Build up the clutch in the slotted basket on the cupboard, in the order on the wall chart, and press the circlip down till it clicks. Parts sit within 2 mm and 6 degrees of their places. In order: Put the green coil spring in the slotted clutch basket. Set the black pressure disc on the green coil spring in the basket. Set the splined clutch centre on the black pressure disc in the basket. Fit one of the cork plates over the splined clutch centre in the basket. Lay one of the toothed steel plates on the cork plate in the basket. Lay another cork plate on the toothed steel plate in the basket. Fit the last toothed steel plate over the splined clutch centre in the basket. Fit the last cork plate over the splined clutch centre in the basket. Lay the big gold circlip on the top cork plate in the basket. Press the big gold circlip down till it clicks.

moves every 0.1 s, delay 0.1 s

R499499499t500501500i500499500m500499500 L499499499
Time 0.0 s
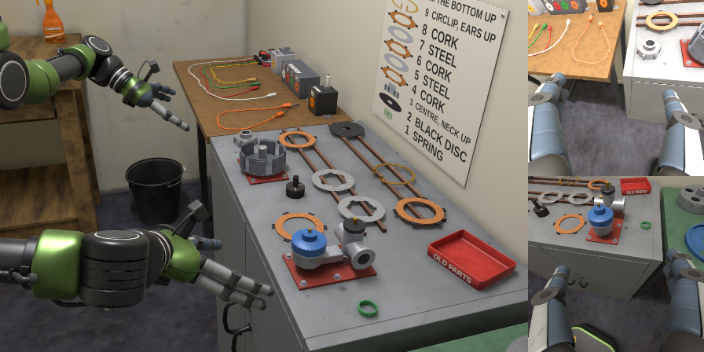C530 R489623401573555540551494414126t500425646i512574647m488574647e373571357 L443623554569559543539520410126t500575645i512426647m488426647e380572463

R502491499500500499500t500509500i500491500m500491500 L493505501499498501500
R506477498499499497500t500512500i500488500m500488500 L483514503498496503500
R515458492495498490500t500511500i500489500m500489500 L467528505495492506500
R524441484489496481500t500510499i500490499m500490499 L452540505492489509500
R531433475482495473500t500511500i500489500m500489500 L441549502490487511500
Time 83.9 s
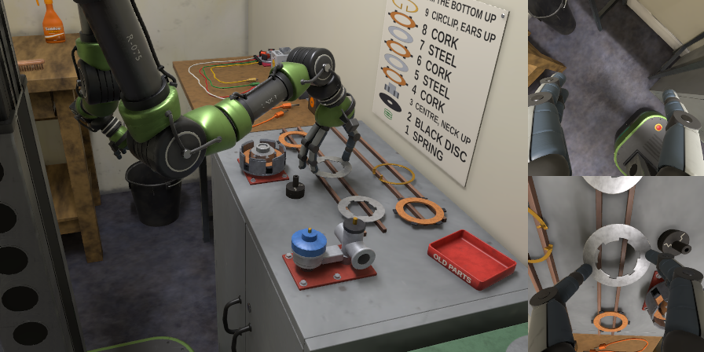C530 R534627506500600499412499452081t500458645i512548649m488566647e457590440 L402687602522588542583506444126t500575645i512426647m488426647e410593523

R441483523500489500500
R439492523500490501500
R439497523500490501500
R443500522500491501500
R455505517
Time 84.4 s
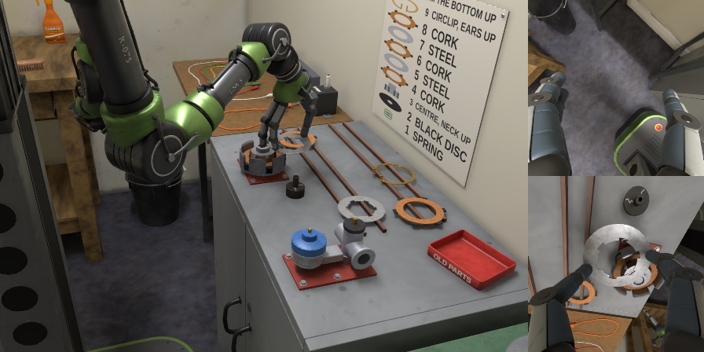C530 R509621516500600499420499439081t500458645i512548649m488566647e449591437 L402687602522588542583506444126t500575645i512426647m488426647e410593523

R469509511500496501500
R484508505
hold
R498501499501500500500
hold
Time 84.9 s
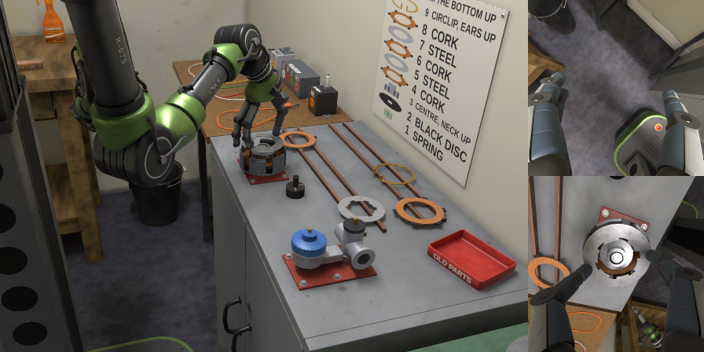C530 R498624520499600499423499436081t500458645i512548649m488566647e447592436 L402687602522588542583506444126t500575645i512426647m488426647e410593523

hold
R501499500500501500500
R501500500500502500500
R501502500
R500505499
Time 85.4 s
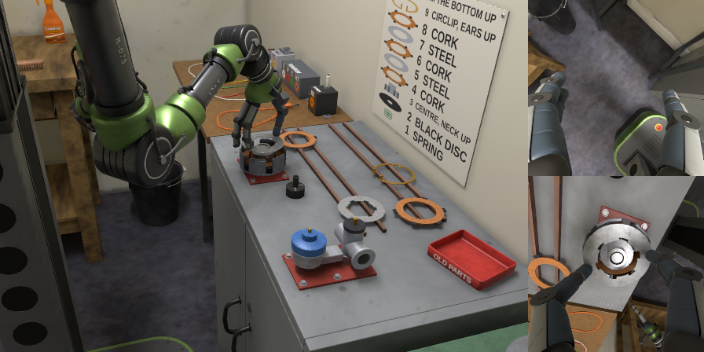C530 R499624520499600499422499437081t500458645i512548649m488566647e447592436 L402687602522588542583506444126t500575645i512426647m488426647e410593523

R499507499
R499508498
R499507499
R500506499
hold
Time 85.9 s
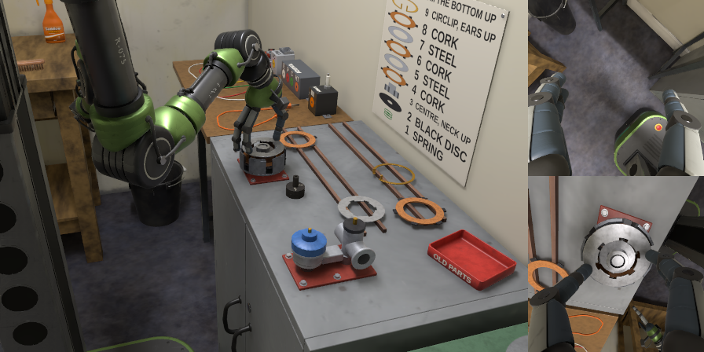C530 R499627520499600499422499437081t500458645i512548649m488566647e446592435 L402687602522588542583506444126t500575645i512426647m488426647e410593523

hold
hold
hold
R498500498
hold
R498502499
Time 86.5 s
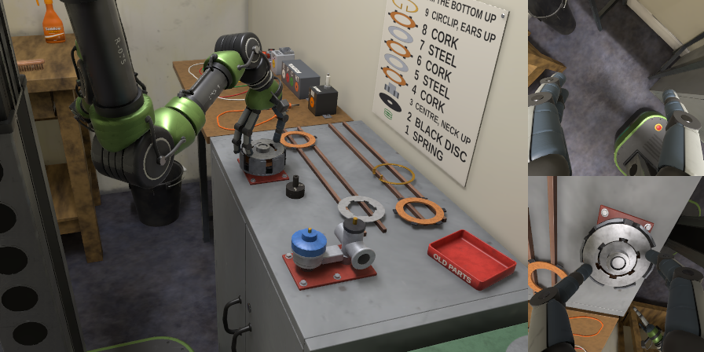C530 R499628520499600499422499437081t500458645i512548649m488566647e446592435 L402687602522588542583506444126t500575645i512426647m488426647e410593523

R499504499
R499507499
R499508499
R499508499
R499506499
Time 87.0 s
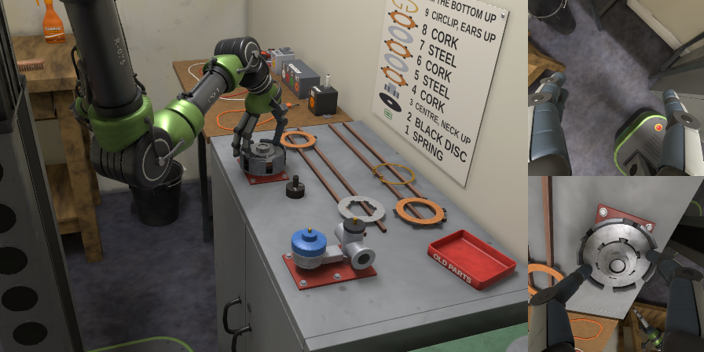C530 R499631520499600499422499437081t500459645i512548649m488566647e446592434 L402687602522588542583506444126t500575645i512426647m488426647e410593523

R500504498
hold
R500502498500500500500t500492501
Rt500488501
Rt500485501
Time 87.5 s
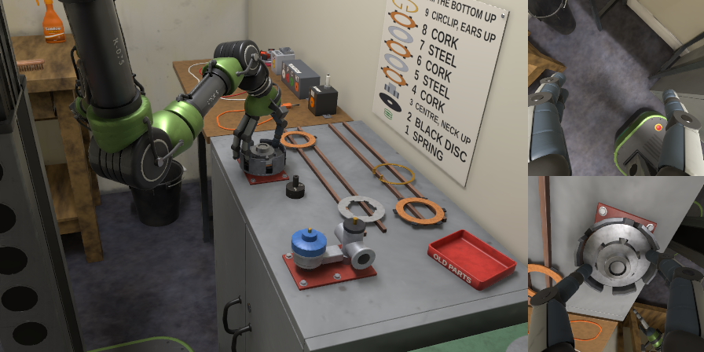C530 R498632520500600499423499436083t500456646i512545649m488566647e446592434 L402687602522588542583506444126t500575645i512426647m488426647e410593523

Rt500485500
Rt500487499
Rt500486499i500499500m500504500
Rt500487500i500513500m500508498
Ri500517498m500514495
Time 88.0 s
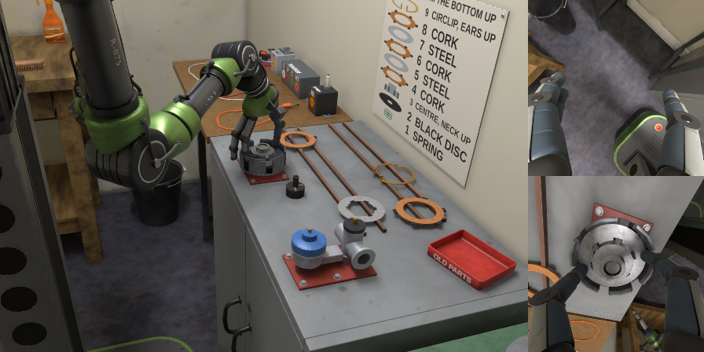C530 R498632519500600499423499436094t500448647i512545650m488571646e445592433 L401686602522588542583506444126t500575645i512426647m488426647e410593523

Rt500486499i500517498m500514494
Rt500487498i500517497
Rt500490499i500514497m500508497
Rt500494500i500507499m500505498
Rt500499500i500505500m500504498
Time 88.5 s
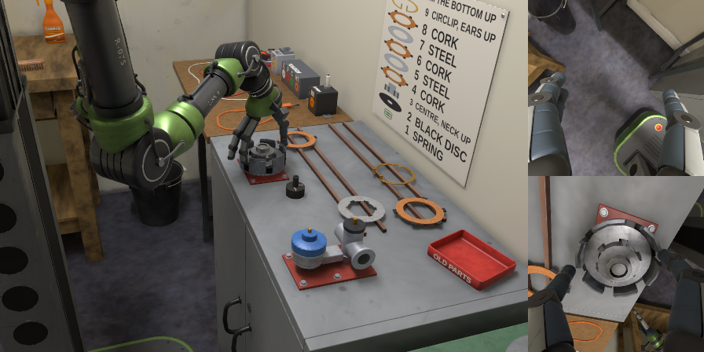C530 R499632520499600499422499437126t500431646i512566647m488586640e446592434 L402687602522588542583506444126t500575645i512426647m488426647e410593523

Rt500501500i500502500m500505498
Ri500501500
Rt500499500
Rm500503499
Rm500502499
hold
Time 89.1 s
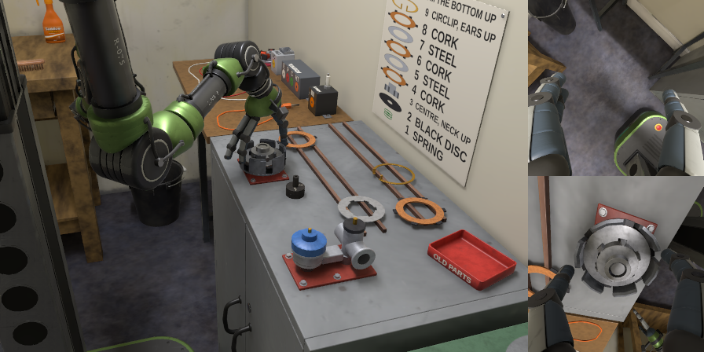C530 R499632520499600499422499437126t500431646i512567647m488592637e446592434 L402687602522588542583506444126t500575645i512426647m488426647e410593523

R499499499
R500490499500501500500
R501479498500502500500
R512471492500508500500
R527470483500514500500
R539478476500520500500
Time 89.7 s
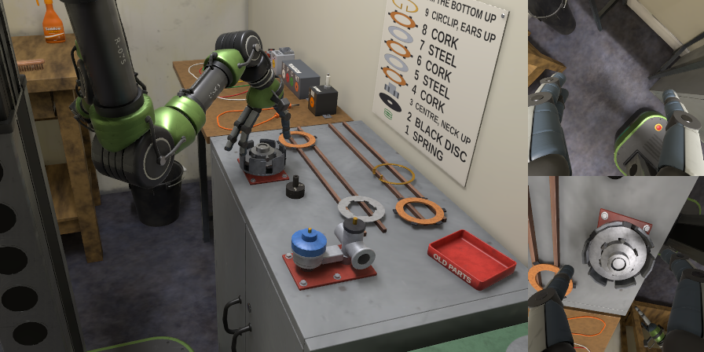C530 R502624518499600499418499443126t500431646i512567647m488592637e447592436 L402687602522588542583506444126t500575645i512426647m488426647e410593523

R544487472500522500500
R544496472500523500500
R542499474500524500500
R540500475500524499500
R538499477500523499500
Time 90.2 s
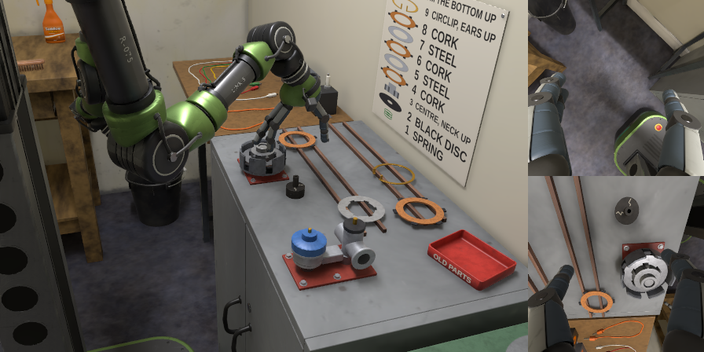C530 R521621507499600500403499474126t500431646i512567647m488592637e453590439 L402687602522588542583506444126t500575645i512426647m488426647e410593523

R536499477499523499500
R535499478500523500500
R535499478500523500500
R535499478500523499500
R534499478499523499500
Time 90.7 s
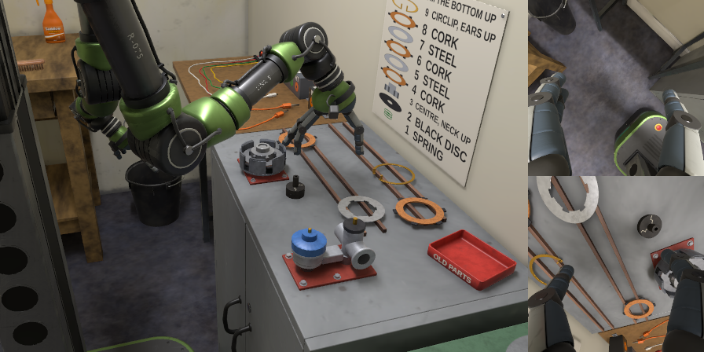C530 R538621499498600500400498509126t500431646i512567647m488592637e461588442 L402687602522588542583506444126t500575645i512426647m488426647e410593523

R534499478499523499500
R534499478500523500500
R535499478500523500500
R535499478500524500500
R536499478500524499500
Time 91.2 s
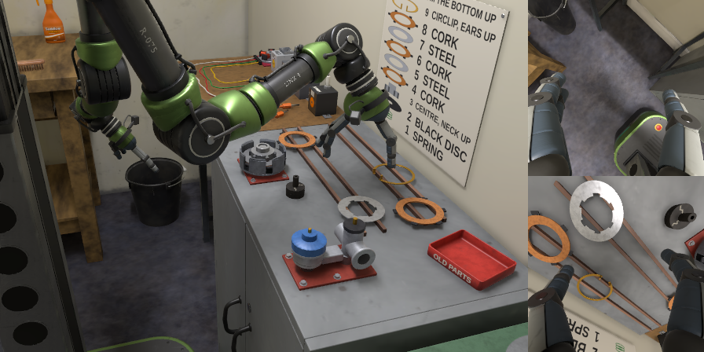C530 R555621489498600500411498546126t500431646i512567647m488592637e471584446 L402687602522588542583506444126t500575645i512426647m488426647e410593523

R536500477500523499500
R537501477500523499500
R538504476500523500500
R540507475500523500500
R540514475500523500500
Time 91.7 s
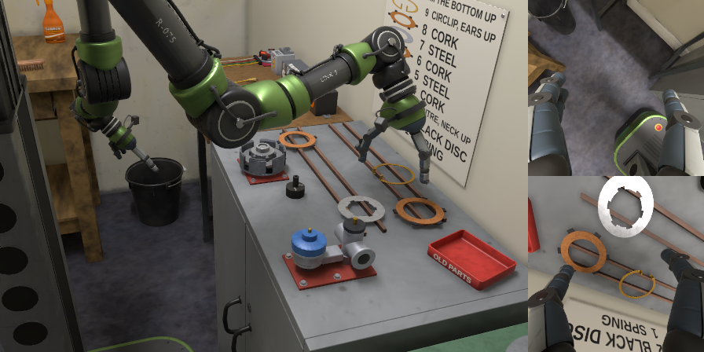C530 R570623481499600501430499571126t500431646i512567647m488592637e485577449 L402687602522588542583506444126t500575645i512426647m488426647e410593523

R539523476500522499500
R530529481499519499500
R519531486499515499500
R509523493500510500500
hold
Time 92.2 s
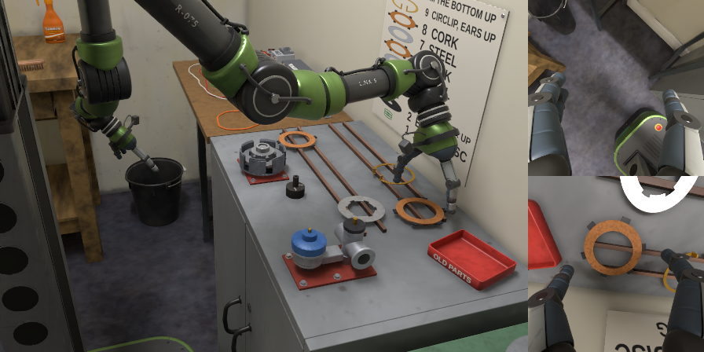C530 R583634474499600500451499587126t500431646i512567647m488592637e497568451 L402687602522588542583506444126t500575645i512426647m488426647e410593523

R500503499
hold
hold
R498502499
R497505498
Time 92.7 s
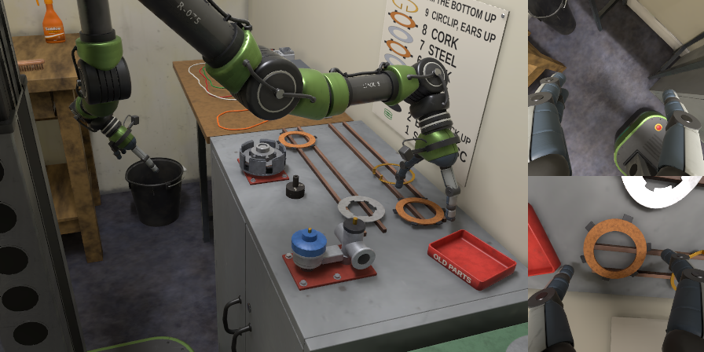C530 R583635474499600501453499588126t500431646i512567647m488592637e498567451 L402687602522588542583506444126t500575645i512426647m488426647e410593523

R496509497
R496512497
R497512498
R498511499
R499508499
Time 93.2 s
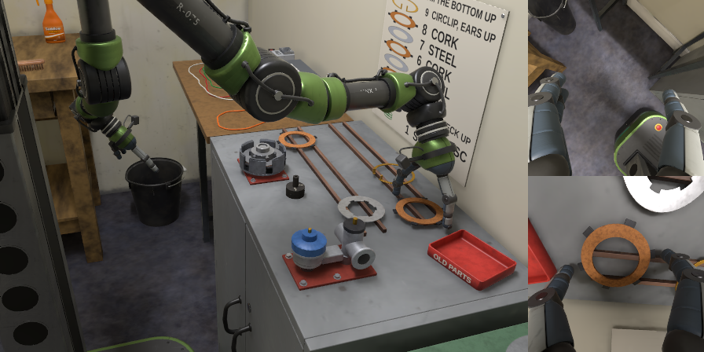C530 R582640473499600501453499588126t500431646i512567647m488592637e498567451 L402687602522588542583506444126t500575645i512426647m488426647e410593523

R499506500
hold
R499501499
hold
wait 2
R499500499
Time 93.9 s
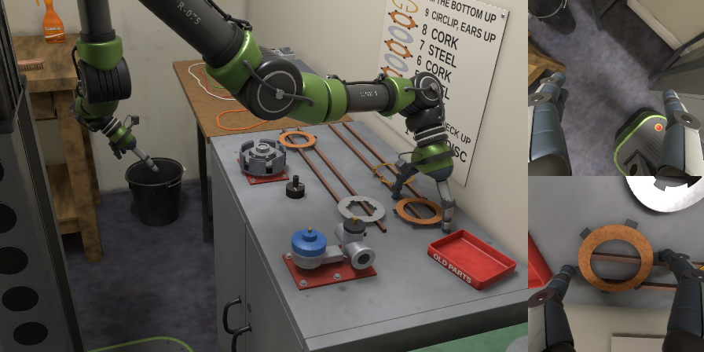C530 R582642473499600501453499588126t500431646i512567647m488592637e498567451 L402687602522588542583506444126t500575645i512426647m488426647e410593523

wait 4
Rt500502500i500495501
Ri500494502
hold
Rt500502500i500495501
Rt500502500i500497500
Rt500503500i500498500
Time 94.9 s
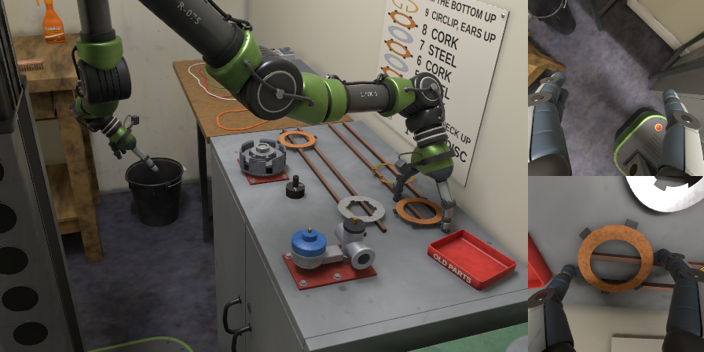C530 R582642473499600501453499588125t500434646i512561648m488592637e498567451 L402687602522588542583506444126t500575645i512426647m488426647e410593523

Rt500503500i500498500
Rt500503500
Rt500503500i500497500
Rt500504500
hold
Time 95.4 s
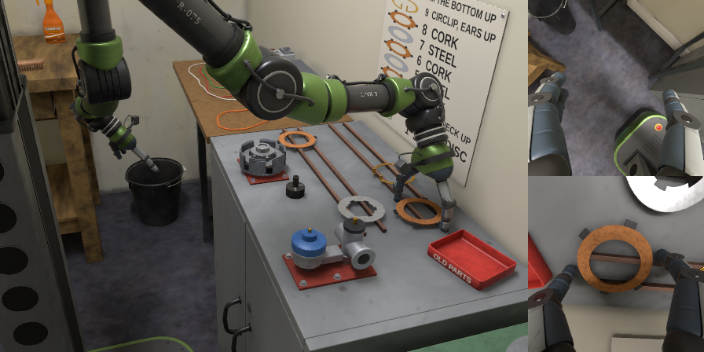C530 R582642473499600501453499588123t500436646i512561648m488592637e498567451 L402687602522588542583506444126t500575645i512426647m488426647e410593523

hold
Ri500496501
R499498499
R499493499
R499487499
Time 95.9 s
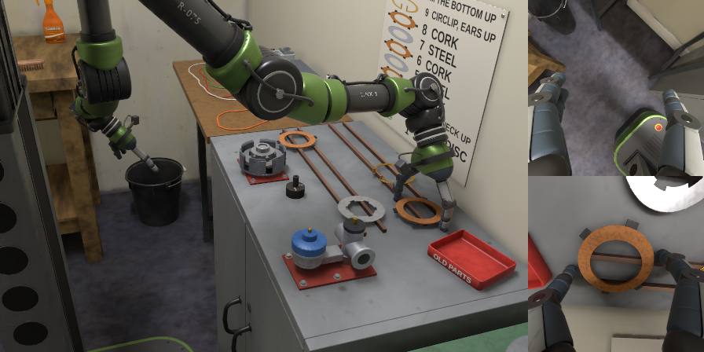C530 R582642473499600501452499588122t500438645i512561648m488592637e498567451 L402687602522588542583506444126t500575645i512426647m488426647e410593523

R499477500
R498469501500499499500
R491458505500496500500
R481452509500493500500
R468456518500490500500
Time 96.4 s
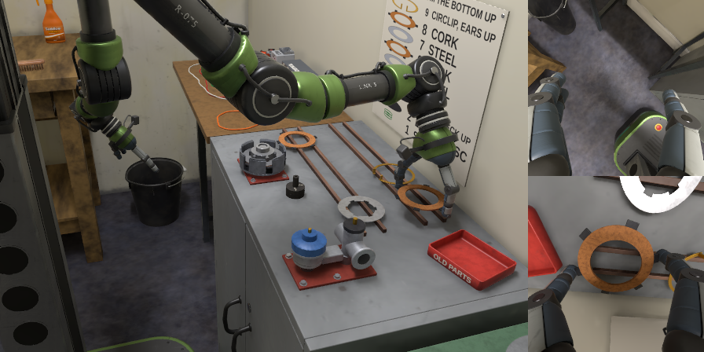C530 R580630474500600501450499587122t500438645i512561648m488592637e494571450 L402687602522588542583506444126t500575645i512426647m488426647e410593523

R457466524500489500500
R448479530500487500500
R445488532500487501500
R444494533500485501500
R444498533500485501500
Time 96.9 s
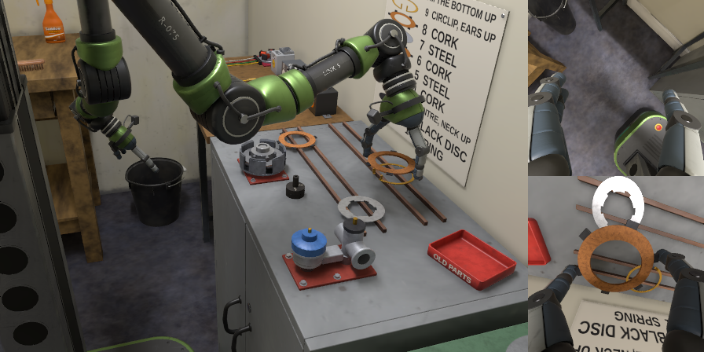C530 R561618485500600501436499577122t500438645i512561648m488592637e478580450 L402687602522588542583506444126t500575645i512426647m488426647e410593523

R443500533500484500500
R443500533500484500500
R444500533500484500500
R444499533500485501500
R444500532500485501500
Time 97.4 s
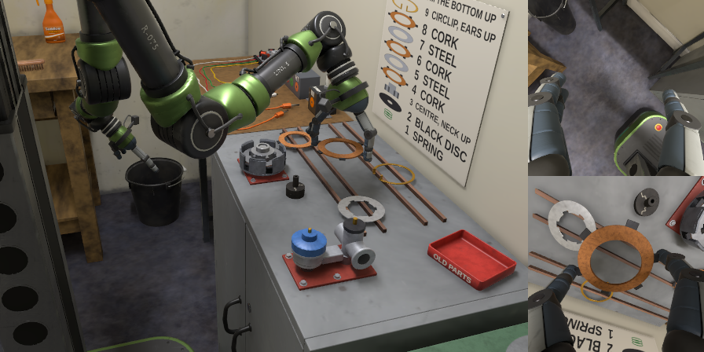C530 R536618499500600500419500559122t500438645i512561648m488592637e464586449 L402687602522588542583506444126t500575645i512426647m488426647e410593523

R444500533500485501500
R444500533500486501500
R444500533501487501500
R445503531501488501500
R449508529501489500500
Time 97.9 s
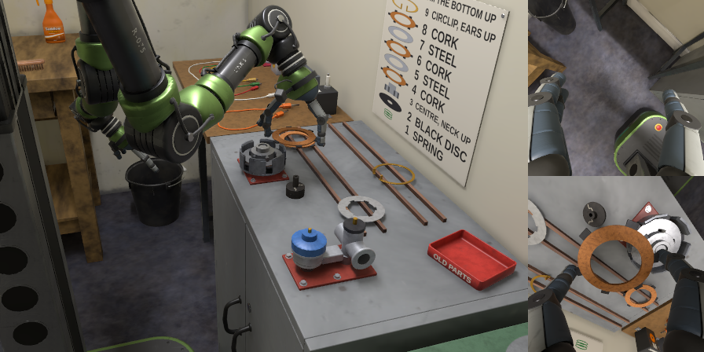C530 R509619514499600500408499539122t500438645i512561648m488592637e454588449 L402687602522588542583506444126t500575645i512426647m488426647e410593523

R463516520500492500500
R479522511500495500500
R492518503
hold
hold
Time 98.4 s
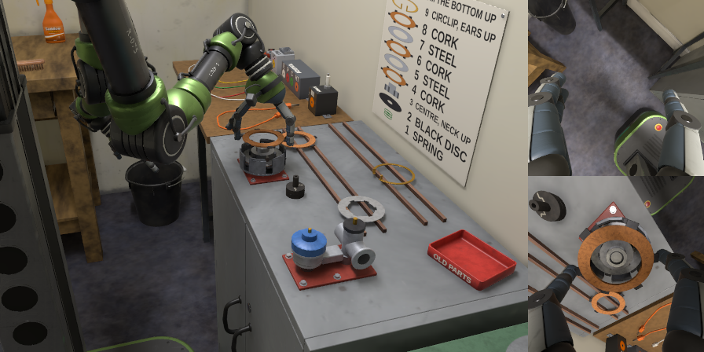C530 R499625520500600500405500532122t500438645i512561648m488592637e450589448 L402687602522588542583506444126t500575645i512426647m488426647e410593523

R499500499
hold
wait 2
R499500498
R499502498
R499504498
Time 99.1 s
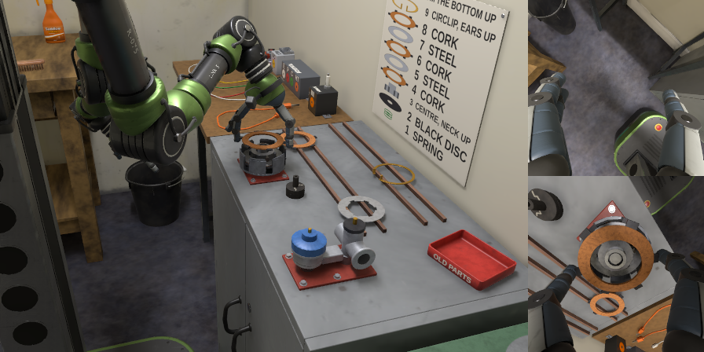C530 R499626520499600500405500532122t500438645i512561648m488592637e450589448 L402687602522588542583506444126t500575645i512426647m488426647e410593523

R499507498
R499509498
R500512498
R500512499
R500512499
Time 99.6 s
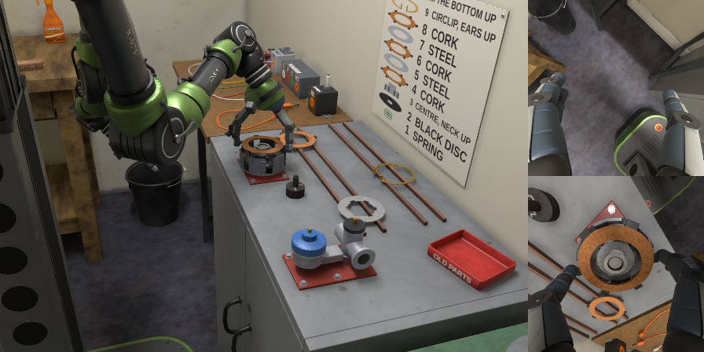C530 R499630520499600500405500532122t500438645i512561648m488592637e450589447 L402687602522588542583506444126t500575645i512426647m488426647e410593523

R499509499
R499507499
R499505499
hold
hold
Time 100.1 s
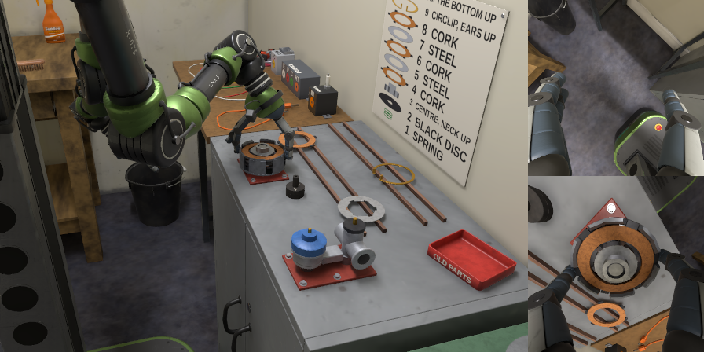C530 R499634520499600500405500532122t500438645i512561648m488592637e450589447 L402687602522588542583506444126t500575645i512426647m488426647e410593523

hold
Ri500497501
Rt500501500i500499500
Rt500499500i500501500
Rt500497500i500502500
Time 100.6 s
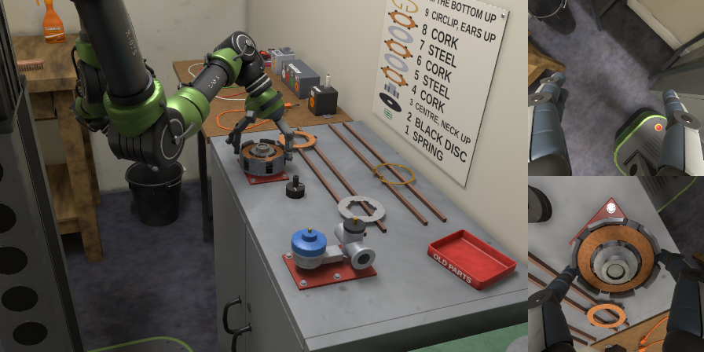C530 R499634520499600500405500532123t500437645i512562648m488592637e450589447 L402687602522588542583506444126t500575645i512426647m488426647e410593523

Rt500496500i500503500
Rt500495500i500504500
Rt500491500i500507500m500492505
Ri500506499m500487507
R499500498i500505499m500486507
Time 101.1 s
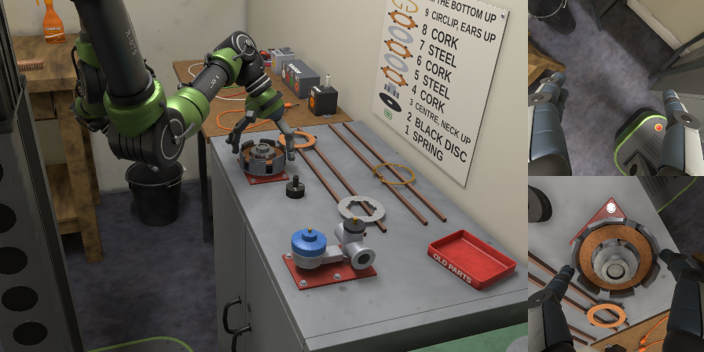C530 R499634520499600500405500532126t500429645i512569648m488589639e450589447 L402687602522588542583506444126t500575645i512426647m488426647e410593523

Rm500488505
Rm500492503
Rm500495502
Rm500497501
Rm500498501
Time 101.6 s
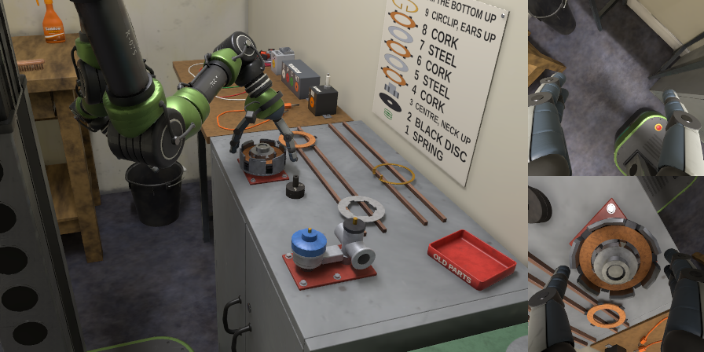C530 R499634520499600500405500532126t500426645i512572647m488573646e450589446 L402687602522588542583506444126t500575645i512426647m488426647e410593523

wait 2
R500488499t500506500i500495500m500494500
R501475498m500495500
R508462491501499500500m500495500
R517458482500498500500t500503501i500498500
R529465471500497500500t500510503i500493502m500493502
